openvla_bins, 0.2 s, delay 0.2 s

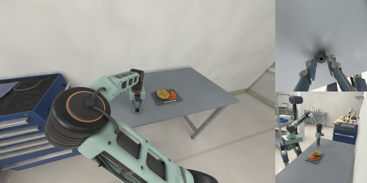R -3 124 673, 1 74 67, 99 -9 8, 27. Base. Head 15 42. Camera 574, 0 -75 -66

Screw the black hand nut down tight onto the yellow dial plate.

147 108 127 127 116 117 43 128 128 128 128 128
